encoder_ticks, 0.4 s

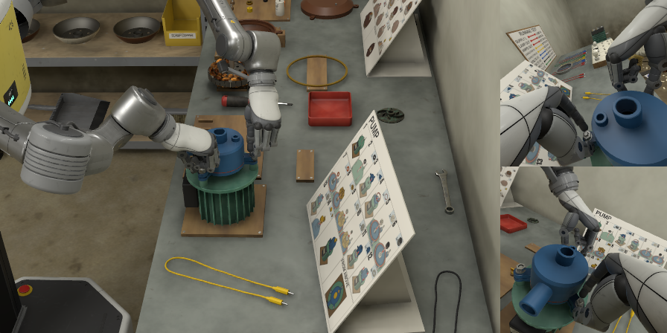R joints 82 64 -102 137 27 -62 116, 557 -112 171, 3 21 -98, 100 3 3, 8, tips 16 33 134, 17 68 136, 7 48 80, -11 44 71. L joints 92 36 -92 85 120 -37 -14, 667 -47 170, -19 -9 -98, -34 94 -2, 8, tips 16 -33 134, 17 -67 135, 7 -47 80, -11 -44 71. Torso joints 722. Base. Camera 799 -1569 1246, -7 80 -59, 100 6 -4
2979,2771,892,3602,2355,1342,3365,8,16,33,134,17,68,136,7,48,80,-11,44,71,3089,2462,1004,3018,3415,1629,1887,8,16,-33,134,17,-67,135,7,-47,80,-11,-44,71,722,0,0,2048

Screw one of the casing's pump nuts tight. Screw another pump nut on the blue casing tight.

2979,2770,892,3601,2355,1342,3365,9,16,33,134,17,68,136,6,47,81,-11,44,71,3104,2474,970,3050,3391,1684,1958,0,17,-39,134,17,-62,135,6,-47,80,-11,-44,71,722,0,0,2048
